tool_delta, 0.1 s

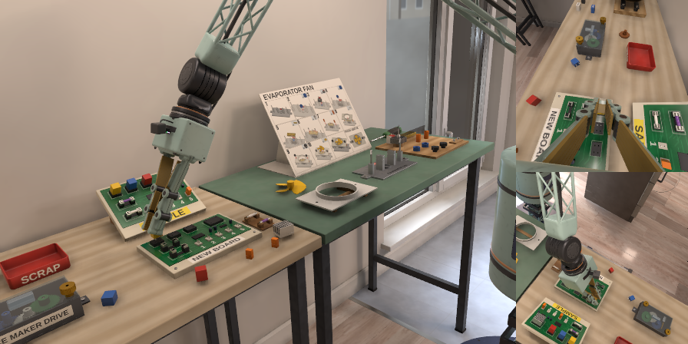R -266 378 843, -39 86 -33, -65 0 76, 16. Base. Camera 446, -3 31 95, 100 8 0

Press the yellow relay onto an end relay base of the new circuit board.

R500499502500500500484 B500500500
